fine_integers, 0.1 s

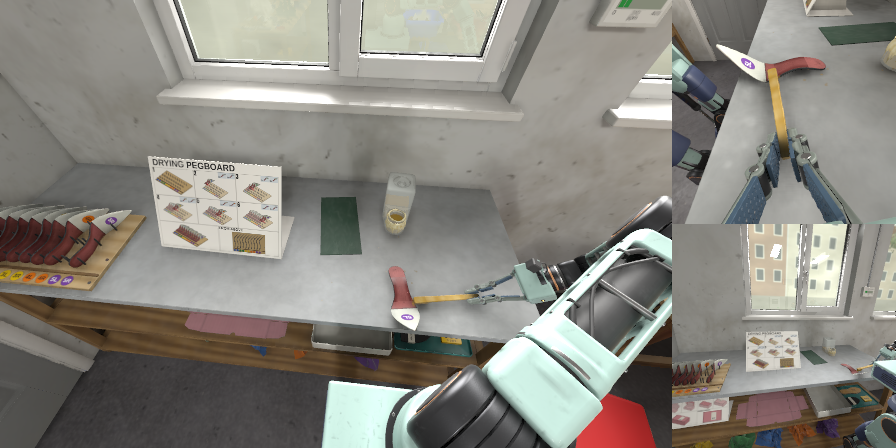R 401 -216 31, -3 78 -62, 97 17 18, 13. Base. Head 6 49. Camera -2 142 762, 66 7 -75, 10 -99 0
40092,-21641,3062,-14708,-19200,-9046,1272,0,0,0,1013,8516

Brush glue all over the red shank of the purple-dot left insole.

39778,-19594,3329,-14716,-19216,-9046,897,-1,11,0,982,8502
